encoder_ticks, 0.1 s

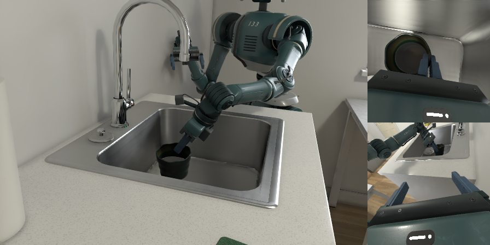R joints 18 -3 -13 129 52 -92 158, 404 18 275, 31 87 -38, 93 -37 -7, 110. L joints 58 37 -26 38 -109 80 -66, 632 409 108, 33 -42 -84, -76 -64 2, 6. Torso joints 366. Camera 1041 1193 505, -44 -83 -34, -89 46 4
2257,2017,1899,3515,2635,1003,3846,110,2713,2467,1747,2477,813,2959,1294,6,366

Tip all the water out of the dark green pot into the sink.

2256,2017,1899,3515,2635,1004,3845,110,2698,2473,1760,2497,838,3000,1391,0,367
